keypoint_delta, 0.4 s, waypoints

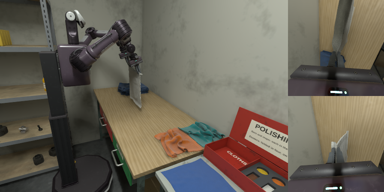R -35 246 1257, 33 93 17, -83 37 -42, 5. L -139 207 1463, 33 93 17, -83 37 -41, 4. Base. Camera 1441, 1 34 94, 100 -3 0

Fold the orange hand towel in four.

R438498469471514485478506488 L439497469475506488469514485 B500500500
